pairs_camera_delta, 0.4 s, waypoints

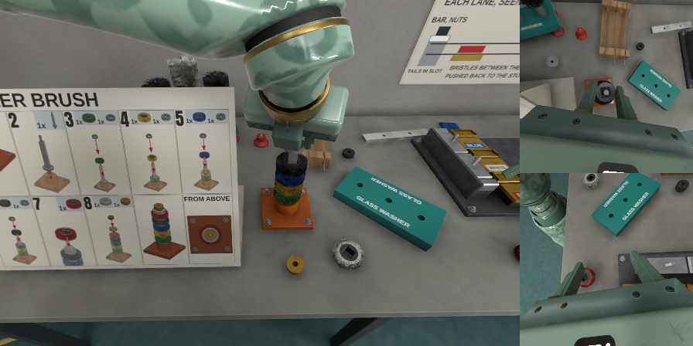R 470 32 401, -62 61 49, -18 -72 68, 83. L 56 -54 372, 16 22 96, 96 20 -20, 32. Base. Head 0 46. Camera 417, 0 -70 -72

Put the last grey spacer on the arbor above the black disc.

R: position x=+0 y=+0 z=+0 rotation rx=-0.1 ry=+0.2 rz=+0.2 | L: position x=+0 y=+17 z=+17 rotation rx=+0.0 ry=+0.4 rz=+0.3 grip=-4 | base forward=+0 left=+1 turn_left=+0.0 | head pan=-0.1 tilt=+0.0
